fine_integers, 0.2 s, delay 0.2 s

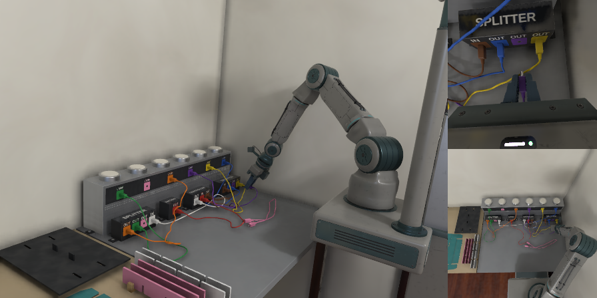R 610 -189 50, 46 0 -89, 0 -100 0, 12. Camera -154 1229 573, 53 -82 -22, -83 -55 8
61036,-18873,5049,30476,56,7492,1195

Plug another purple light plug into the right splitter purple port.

61854,-18847,4820,30458,41,7555,0
